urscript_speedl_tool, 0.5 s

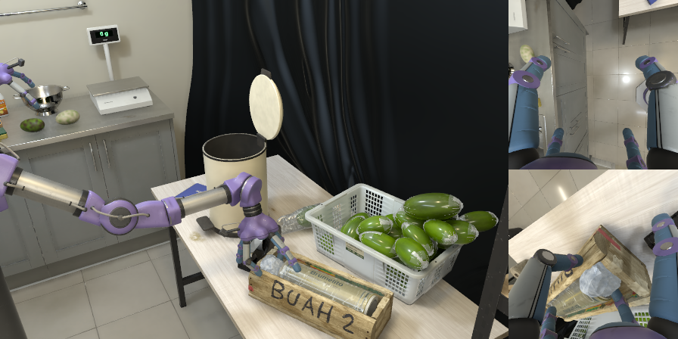R 0 980 1197, 20 94 -29, 68 8 73, 81, tips 0 -39 178, 132 0 168, 0 61 179, -132 0 168. L -978 580 1765, 13 92 37, 93 2 -37, 195, tips 0 110 179, 110 0 179, 0 -110 179, -110 0 179. Camera 1812, -2 46 89, 100 4 0

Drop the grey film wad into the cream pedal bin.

speedl(in_tool([-0.010, 0.011, -0.008, -0.01, -0.07, -0.16]), a=5) # right
rq_move(181) # right
set_thumb([0.000, 0.008, 0.003]) # right
set_index([0.028, 0.000, -0.022]) # right
set_middle([0.000, -0.035, 0.000]) # right
set_ring([-0.029, 0.000, -0.021]) # right
speedl(in_tool([0.000, 0.000, 0.000, 0.00, 0.00, 0.00]), a=5) # left
rq_move(0) # left
set_thumb([0.000, 0.000, 0.000]) # left
set_index([0.000, 0.000, 0.000]) # left
set_middle([0.000, 0.000, 0.000]) # left
set_ring([0.000, 0.000, 0.000]) # left
